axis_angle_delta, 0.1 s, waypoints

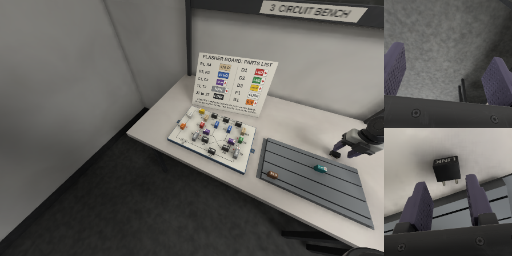R 190 -769 37, 0 0 -100, -92 -40 0, 42. L 526 452 264, 0 0 -100, 64 -77 0, 94. Base. Head -25 52. Camera 228 -32 554, 56 -26 -79, -42 -91 0

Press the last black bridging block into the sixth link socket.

right position: 0.0 0.0 1.1; rotation: 0.77 -0.34 -0.54 0.1; gripper: 5.5
left position: 0.1 -0.1 0.0
base: 0.0 0.0 0.0
head: 0.4 0.2
